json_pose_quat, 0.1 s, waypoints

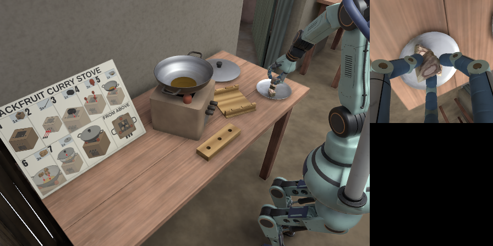R 310 -288 114, 32 -9 -94, 47 -85 24, 28, tips 0 -22 146, 19 11 146, -18 11 146. Base. Camera 117 963 899, 37 -64 -68, -87 -50 0
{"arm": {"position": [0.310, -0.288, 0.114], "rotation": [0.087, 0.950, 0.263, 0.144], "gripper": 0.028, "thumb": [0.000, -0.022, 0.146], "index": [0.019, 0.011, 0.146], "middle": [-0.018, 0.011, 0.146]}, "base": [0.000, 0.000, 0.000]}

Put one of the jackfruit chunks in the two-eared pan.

{"arm": {"position": [0.342, -0.250, 0.145], "rotation": [0.090, 0.953, 0.251, 0.146], "gripper": 0.013, "thumb": [0.000, -0.017, 0.144], "index": [0.012, 0.007, 0.143], "middle": [-0.010, 0.006, 0.142]}}
